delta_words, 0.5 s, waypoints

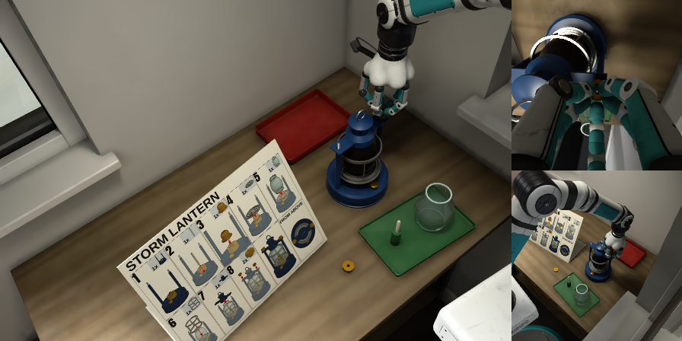R 196 828 810, -5 100 -4, 97 4 -25, 14, tips 0 -15 147, 14 -5 146, 9 12 147, -9 12 147, -14 -5 146. Base. Camera 1065, -9 78 61, 99 12 0

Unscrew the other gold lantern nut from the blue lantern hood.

R right 1 down 11 tipaway 1 ccw 28 tipleft 1 close 1t500499500i500500500m501500500r500500500l500500500
